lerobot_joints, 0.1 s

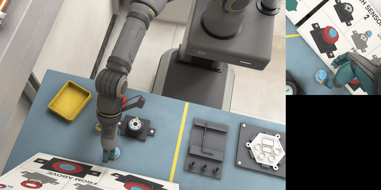R joints 62 62 62 66 -42 43 -18, 603 -243 62, 0 0 -100, 100 8 0, 43, tips 12 12 104, 17 68 105, 3 67 105. Torso joints 480. Base. Camera 815 -124 929, -41 -8 -91, -24 97 2
{"j1.pos": 62.5, "j2.pos": 62.0, "j3.pos": 61.6, "j4.pos": 66.1, "j5.pos": -41.9, "j6.pos": 43.1, "j7.pos": -17.6, "grip.pos": 54, "thumb_x.pos": 12.4, "thumb_y.pos": 11.6, "thumb_z.pos": 104.3, "index_x.pos": 17.5, "index_y.pos": 67.8, "index_z.pos": 105.0, "middle_x.pos": 3.5, "middle_y.pos": 67.4, "middle_z.pos": 105.2, "t1.pos": 480.2, "forward.pos": 0.0, "left.pos": 0.0, "turn_left.pos": 0.0}

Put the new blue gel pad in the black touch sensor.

{"j1.pos": 62.5, "j2.pos": 62.2, "j3.pos": 61.4, "j4.pos": 66.4, "j5.pos": -42.0, "j6.pos": 42.5, "j7.pos": -17.5, "grip.pos": 54, "thumb_x.pos": 12.5, "thumb_y.pos": 11.4, "thumb_z.pos": 104.3, "index_x.pos": 17.4, "index_y.pos": 68.0, "index_z.pos": 105.0, "middle_x.pos": 3.5, "middle_y.pos": 67.6, "middle_z.pos": 105.3, "t1.pos": 480.2, "forward.pos": 0.0, "left.pos": 0.0, "turn_left.pos": 0.0}
